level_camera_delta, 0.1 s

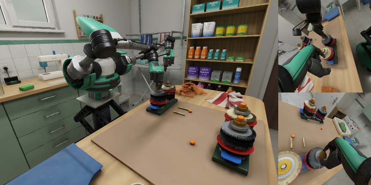R 106 238 753, 1 100 -1, 18 -1 -98, 18, tips 12 24 124, 15 69 126, 7 45 63, -10 43 56, -22 42 51. L 182 185 961, 0 100 0, 23 0 97, 28, tips 15 -17 124, 15 -76 125, 6 -44 74, -10 -41 66, -22 -39 60. Base. Camera 413, -1 35 94, 100 3 0

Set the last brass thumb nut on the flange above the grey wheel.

R500500500500456500502t501498500i500501500m500500500r500499500l500500500 L500500499500500500501t500500500i500500500m500500500r500500500l500500500 B500500500
